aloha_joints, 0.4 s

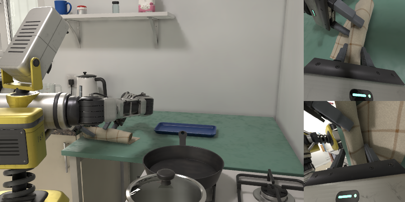R joints 80 39 -85 61 128 -112 -39, 431 -218 43, -64 44 -63, 62 -19 -76, 59. L joints 104 10 -121 94 -60 10 -57, 439 -150 41, 12 -78 -62, -84 25 -48, 40. Torso joints 370. Base. Camera -898 -419 484, 98 -1 -21, -1 -100 -1
[1.808, 0.171, -2.104, 1.645, -1.044, 0.183, -0.991, 0.37, 1.397, 0.688, -1.488, 1.063, 2.232, -1.953, -0.673, 0.53, 0.370, 0.000, 0.000, 0.000]

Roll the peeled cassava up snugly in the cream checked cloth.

[1.774, 0.180, -2.058, 1.613, -1.021, 0.254, -1.009, 0.26, 1.407, 0.727, -1.481, 1.151, 2.198, -1.896, -0.654, 0.62, 0.371, 0.000, 0.000, 0.000]
